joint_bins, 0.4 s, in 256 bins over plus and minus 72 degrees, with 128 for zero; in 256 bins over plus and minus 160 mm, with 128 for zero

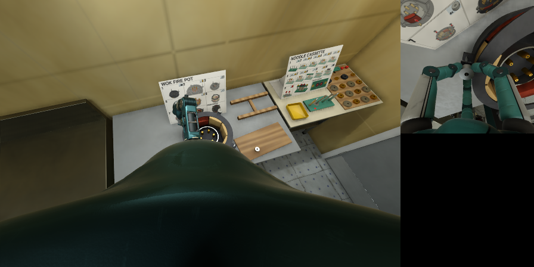R joints -7 19 79 25 -66 141, 534 97 132, -1 0 -100, -73 -68 1, 21, tips 0 -20 152, 16 9 151, -17 10 152. Torso joints 839. Base. Camera 90 -1 911, 41 -1 -91, -2 -100 0

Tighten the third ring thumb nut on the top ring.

127 127 129 124 130 135 37 128 105 142 153 142 148 102 143 149 128 128 128 128
